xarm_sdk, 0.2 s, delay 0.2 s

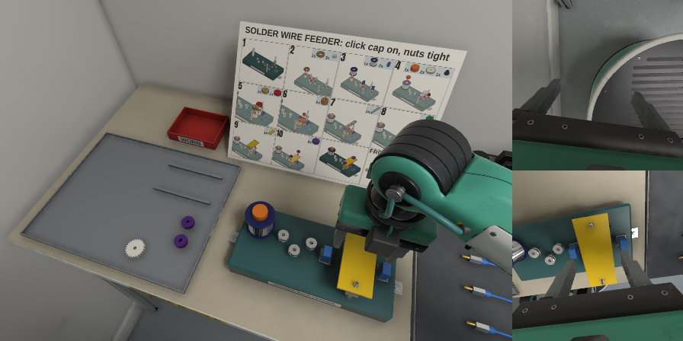R 474 -295 984, 0 0 -100, -10 -99 0, 70. L 185 246 433, 16 -1 -99, -20 -98 -2, 110. Camera 262 -185 1434, 58 16 -80, 22 -97 -3
right.set_servo_cartesian([474.3, -295.3, 983.5, -179.9, 0.0, -5.9])
right.set_gripper_position(537)
left.set_servo_cartesian([185.0, 246.3, 432.7, -178.7, -8.9, -11.7])
left.set_gripper_position(850)

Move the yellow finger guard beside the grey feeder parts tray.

right.set_servo_cartesian([473.5, -294.8, 979.0, -180.0, -0.1, -6.0])
left.set_servo_cartesian([184.7, 246.2, 432.8, -178.7, -8.9, -11.8])
